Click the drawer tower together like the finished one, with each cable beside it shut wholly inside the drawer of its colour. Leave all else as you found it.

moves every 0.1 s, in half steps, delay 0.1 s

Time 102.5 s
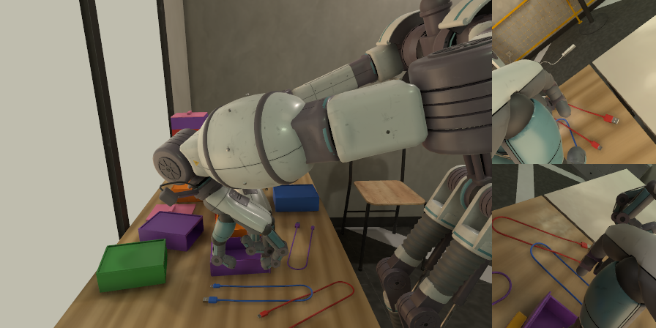C518 R506604421500600500527500404056t521507653i521613655m509555593e532542552 L499595386501600500401501514029t524476633i524408635m509446593e564510344

R585498440500472500500t502511487i501490494e501508448 L500500500496522501500
R585498442500474500500t502510484i501490488e502508444 L500500500498512499500
R582498443501474498500i503491484e504506444
R571498452501478498500t501504492i501497492e504504449
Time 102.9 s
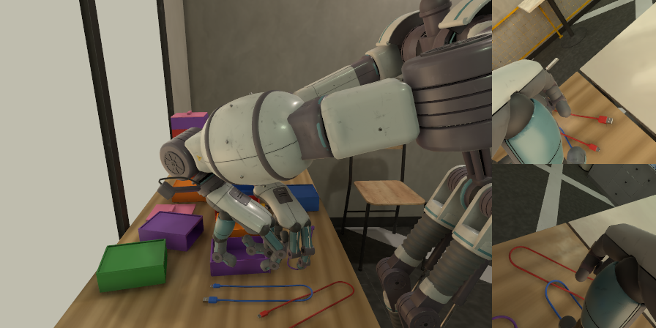C518 R524604409500600500545500411034t523521639i522597646m509555593e533544541 L499595386502600498404502527029t524476633i524408635m509446593e563510345

R555500461498484499500i501497492e505504460
R530498478498490499500t500501497
Ri501498496
hold
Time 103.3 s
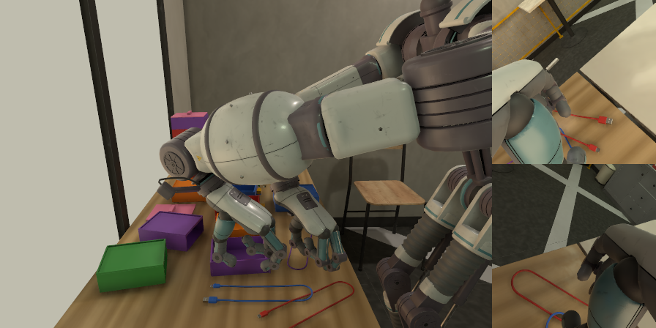C518 R533604402500600500554500416029t524524634i524593635m509555593e533545532 L499595386502600498404502527029t524476633i524408635m509446593e563510345

hold
R511520497500504500500
R525540494498506499500
R536556493498506499500
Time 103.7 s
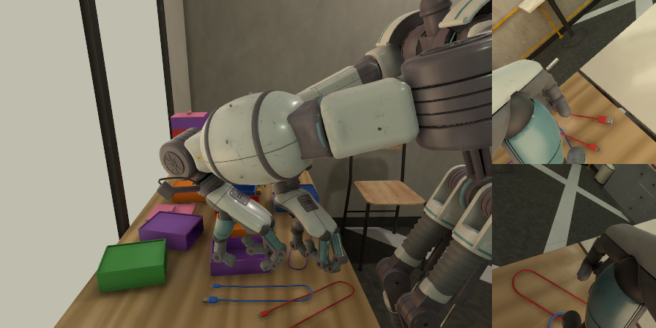C518 R535607402500600500553500415029t524524633i525593635m509555593e534545533 L499595386502600498404502527029t524476633i524408635m509446593e563510345

R534554492498506499500
R530550493498506499500
R520544496498504499500
R511536499e508516501
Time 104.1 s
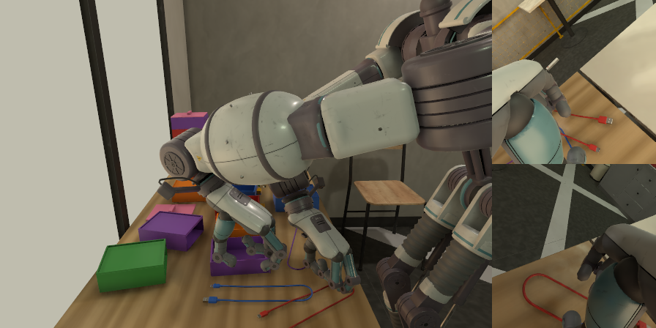C518 R541618400501600498549498413029t524524633i525593635m509555593e538553533 L499595386502600498404502527029t524476633i524408635m509446593e563510345

R504532499e506512500
R500530500e507512498
R500530500e509514497
R500520500e505508497
